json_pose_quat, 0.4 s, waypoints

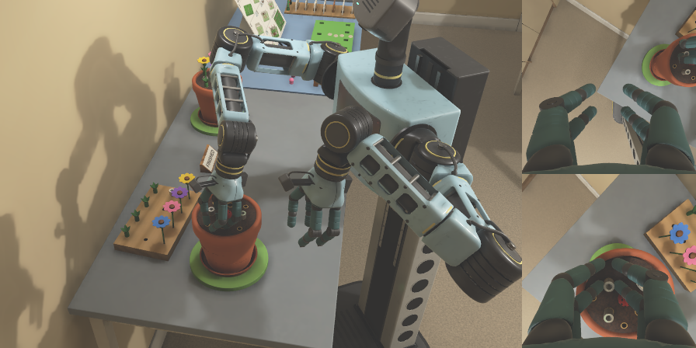R 475 46 182, 26 7 -96, 27 -96 0, 8, tips 18 -13 130, 19 11 129, -19 14 131, -19 -14 131. L 361 273 330, 26 -1 -96, 0 -100 0, 35, tips 19 26 131, 19 -26 131, -19 -26 131, -19 26 131. Base. Camera 686 914 1038, -27 -73 -63, -94 34 0
{"right": {"position": [0.475, 0.046, 0.182], "rotation": [0.016, -0.981, -0.134, -0.136], "gripper": 0.008, "thumb": [0.018, -0.013, 0.130], "index": [0.019, 0.011, 0.129], "middle": [-0.019, 0.014, 0.131], "ring": [-0.019, -0.014, 0.131]}, "left": {"position": [0.361, 0.273, 0.330], "rotation": [0.003, 0.991, -0.002, 0.132], "gripper": 0.035, "thumb": [0.019, 0.026, 0.131], "index": [0.019, -0.026, 0.131], "middle": [-0.019, -0.026, 0.131], "ring": [-0.019, 0.026, 0.131]}, "base": [0.000, 0.000, 0.000]}

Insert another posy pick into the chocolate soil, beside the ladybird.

{"right": {"position": [0.475, 0.046, 0.180], "rotation": [0.017, -0.981, -0.134, -0.137], "gripper": 0.011, "thumb": [0.018, -0.016, 0.130], "index": [0.019, 0.014, 0.130], "middle": [-0.019, 0.012, 0.130], "ring": [-0.019, -0.012, 0.130]}, "left": {"gripper": 0.036}}
